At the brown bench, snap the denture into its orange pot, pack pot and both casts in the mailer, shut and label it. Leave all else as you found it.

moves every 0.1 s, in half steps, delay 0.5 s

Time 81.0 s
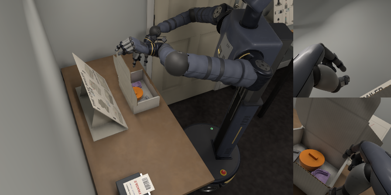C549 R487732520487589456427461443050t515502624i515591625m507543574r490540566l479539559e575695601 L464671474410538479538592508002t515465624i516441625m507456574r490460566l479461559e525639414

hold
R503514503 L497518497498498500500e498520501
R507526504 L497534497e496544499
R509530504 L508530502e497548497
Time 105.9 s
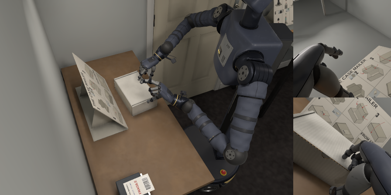C549 R496743504472594480422466448047t515504624i515589625m506543574r490540566l478539560e571701595 L497711447405530509526592470096t515512623i524395625m506395626r490459566l479461560e590716364

R497458547500514500500i500504499 L514454419500486490500t500491499i500507499m500512500
R497474571500522500500i500504499e529460534 L517456409503484488500t500489500i500510500m500512500e525426440
R496488590500528500500e538458536 L516462405503484488500t500488500i500510500m500512500e528412439
R494494599500530500500e545456536 L514470403502482490500t500489500i500511500m500512500e531404442
R493496601502530500500e543454534 L517478401505482489500t500491500i500511500m500512500
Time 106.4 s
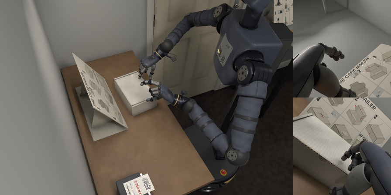C549 R496739505472594481422466448045t515504624i515585626m506543574r490540566l478539560e570699596 L498708442405532507529591471077t515498625i523408626m506404625r490459566l479461560e591713361

R493496601502532500500 L516484397507482489500t500498500i500505500m500505500
R492494597500532500500 L516492395507482489500t500497500i500506500m500503500
R494494589500528500500 L516502397507482489500t500499499i500502499m500502499
R495496579502524500500 L515512399507482489500t500493499i500505499m500505499r500500499l500500499
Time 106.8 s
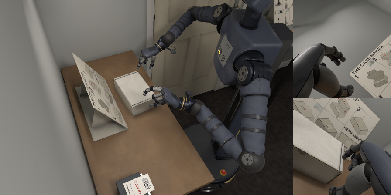C549 R495733517470594485415466459047t515504624i515589625m506543574r490540566l478539560e576691603 L501700425408539498538589475056t515487625i523416626m506417626r490459566l479461560e597697348

R496498559502518500500 L513526398509480490500t500499500i500502500m500501500r500501500l500501500
R496498540500512500500 L512538402511480490500t500495499i500504499m500502499r500500499l500500499
R497500520 L513552408511480490500t500501500i500499500m500498500r500500501l500500501
L513564415511480490500
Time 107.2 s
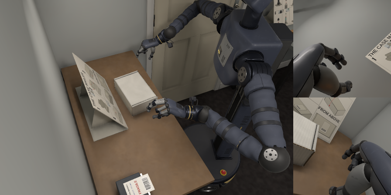C549 R494731542467594493408466483047t515504624i515589625m506543574r490540566l478539560e585680610 L505696399413547487549586485035t515478625i523428626m506429626r490459566l479461560e604671338

L511576424513480491500m500498501
L508582434512480493500
L508580442512482493500
L508574451512484495500
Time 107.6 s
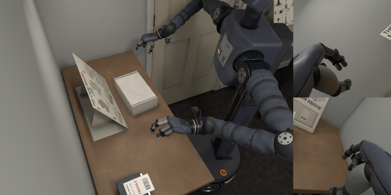C549 R493731556466594498406466496047t515504624i515589625m506543574r490540566l478539560e589673612 L508701377419555480557582498027t515474624i523432625m506432625r490460565l479461559e605649337

L507558463507488496500
L504540474505492497500
L501520486
L501506496500498498500
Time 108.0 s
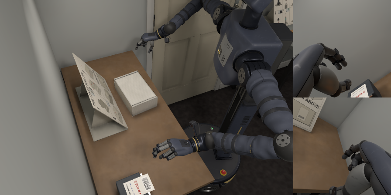C549 R493731557466594498406466496047t515504624i515589625m506543574r490540566l478539560e589673612 L511718360426562474561578514030t515475624i523431625m506430625r490460566l479461560e605653337

hold
hold
hold
hold
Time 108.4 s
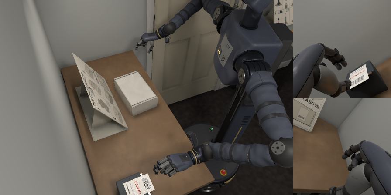C549 R493731557466594498406466496047t515504624i515589625m506543574r490540566l478539560e589673612 L512730352430566472561575524030t515475624i523431625m506430625r490460566l479461560e606661337

L499510498498500508500
L497522497494500515500
L495534497490498522500
L491542494489498526500
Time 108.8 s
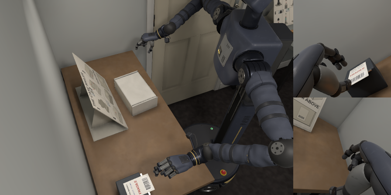C549 R493731557466594498406466496047t515504624i515589625m506543574r490540566l478539560e589673612 L512732351432567471562574526030t515475624i523431625m506430625r490460566l479461560e606661337

L490544491490500524500
L486538490491500520500
L476528490495498513500
L468514488
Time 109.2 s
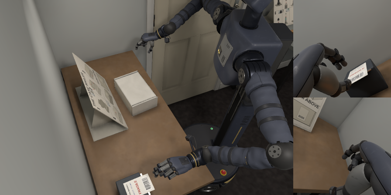C549 R493731557466594498406466496047t515504624i515589625m506543574r490540566l478539560e589673612 L511734350427560469556580523030t515475624i523430625m506430625r490460566l479461560e606666338

L468506486
L472502487
L485500494
L496498499
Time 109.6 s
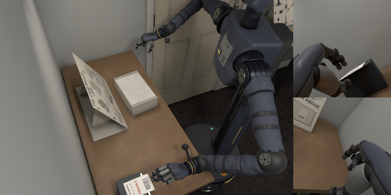C549 R493731557466594498406466496047t515504624i515589625m506543574r490540566l478539560e589673612 L508743348418545465541589518030t515475624i523430625m506430625r490460566l479461560e607685342

hold
hold
Lt500497500i500503500m500504500
Lt500496500i500504500m500505500
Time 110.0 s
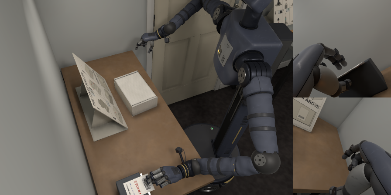C549 R493731557466594498406466496047t515504624i515589625m506543574r490540566l478539560e589673612 L502744345418544464540590518030t515475624i523430625m506430625r490460566l479461560e604690344

Lm500505500
Lt500497500i500504500m500505500
Lt500497500i500504500m500505500
Lm500505500
Lt500497501i500504501m500505500
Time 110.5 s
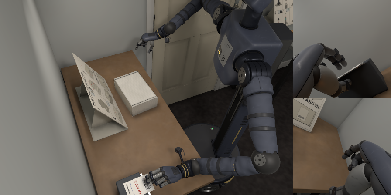C549 R493731557466594498406466496047t515504624i515589625m506543574r490540566l478539560e589673612 L501744345418544464540590518028t515474624i523431625m506431625r490460566l479461560e604691344

Lt500497501i500504501m500505500
Lt500496500i500505500m500505500
Lt500494500i500507500m500505500
Lt500494500i500507500m500505500
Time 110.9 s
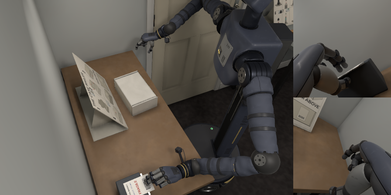C549 R493731557466594498406466496047t515504624i515589625m506543574r490540566l478539560e589673612 L501744345418544464540590518018t515470624i523436625m506438625r490460566l479461560e604691344

Lt500495500i500506500m500501500
Lt500498499i500503499m500502499
Lt500493497i499505498m500505497r500500499l500500499
R500500500 Lt501488495i498506497m500508496r500500497l501500497
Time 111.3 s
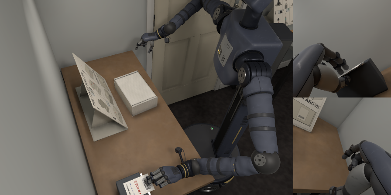C549 R493731557466594498406466496047t515504624i515589625m506543574r490540566l478539560e589673612 L501744345418544464540590518009t515466625i523441626m506445626r490460566l479461560e604691344

Lt501484494i498506497
Li499505497r500500497l501499497
L502502500i499505497r500500497l501500497
L504484501i499505497r500500497l500500498
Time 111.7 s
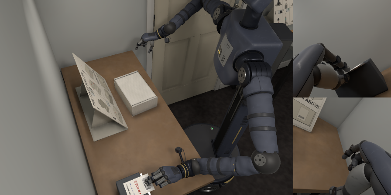C549 R493731557466594498406466496047t515504624i515589625m506543574r490540566l478539560e589673612 L502744345418544464540590518001t515463625i524447627m506446626r490460566l479461560e604690344

L509464504i499505497r500500497l500500498
L515452506
L516442508t502487496i499503498r500499497l500499498
L512430509
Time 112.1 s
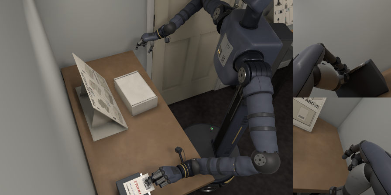C549 R493731557466594498406466496047t515504624i515589625m506543574r490540566l478539560e589673612 L501743345417543464540590518000t515461624i523449626m507448625r490460563l479461557e604690344

L509422513500500498500
L501426529505500489500t502486495m498506496r499499498l500499498
L492432549509500480500
L483438566513498474500
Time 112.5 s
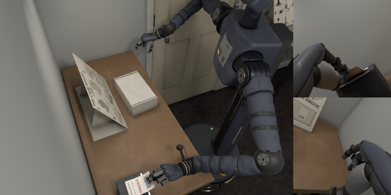C549 R492731557466594498406466496047t515504624i515589625m506543574r490540566l478539560e589673612 L503737346418544464540590518000t515461624i523451625m507449625r490460560l479461554e605684342

L481446576514498470500
L478452579514500468500
L476454580515500467500
L475456584515498467500e462570511
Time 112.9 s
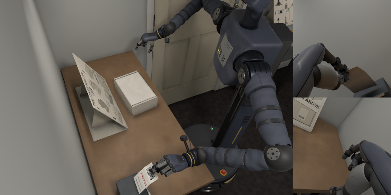C549 R493731557466594498406466496047t515504624i515589625m506543574r490540566l478539560e589673612 L505721350420548465544588519000t515461624i523451625m507449625r490459557l479459552e606669338

L474458588516498469500
L473464592514500470500
L472472594511500474500
L471478598510500478500
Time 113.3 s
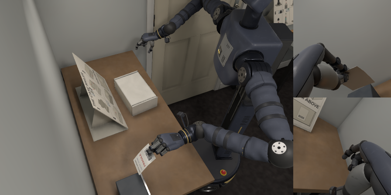C549 R493731557466594498406466496047t515504624i515589625m506543574r490540566l478539560e589673612 L501710366433567470561574528000t514460624i523451625m505449625r490458556l478459551e604664337

L471484600509498480500e372554581
L473490600508498484500
L473494600505498487500
L473498598505498489500
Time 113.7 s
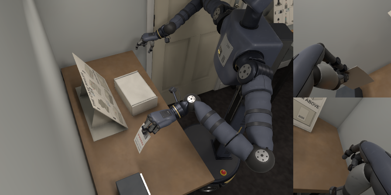C549 R493731557466594498406466496047t515504624i515589625m506543574r490540566l478539560e589673612 L497701385451584478576554536000t514460624i523451625m505449625r490458556l478459551e591683343

L473502598505500489500
L475506601504500493500t504486495m500506498r500499500l500499500e425472568
L475508601503498497500e423424543
L476512597e431420545
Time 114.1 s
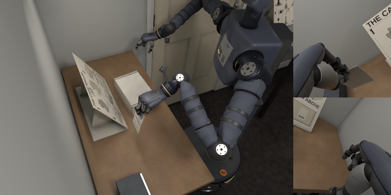C549 R493731557466594498406466496047t515504624i515589625m506543574r490540566l478539560e589673612 L491698405464592483582540540000t514460624i523451625m505449625r490458556l478459551e564696361

L476516595501498502500e445450563
L476522597499498504500e456476576
L478524597496498507500e465492588
L478528597495498511500
